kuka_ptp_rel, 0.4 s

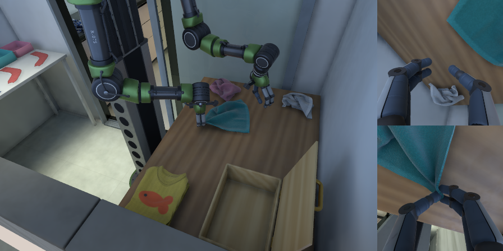R joints -36 -14 94 40 -82 84, 267 -1 47, 0 0 -100, 57 -82 0, 0, tips 0 -6 142, 12 6 144, -12 5 144. L joints -12 6 89 -16 -113 -26, 514 156 135, 32 -9 -94, -76 57 -31, 32, tips 0 25 146, 12 -24 147, -12 -24 147. Torso joints 795. Base. Camera 659 -713 813, -39 61 -69, 87 48 -7

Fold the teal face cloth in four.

R: PTP_REL {A1 -1.09, A2 -1.40, A3 1.31, A4 -0.97, A5 2.37, A6 -1.20}
L: PTP_REL {A1 -4.65, A2 1.65, A3 -5.83, A4 -3.18, A5 0.11, A6 -3.59}
L: GRIP(30.6)
L: SET_thumb({thumb_x 0.0, thumb_y -0.9, thumb_z 0.0})
L: SET_index({index_x 0.0, index_y 1.2, index_z -0.1})
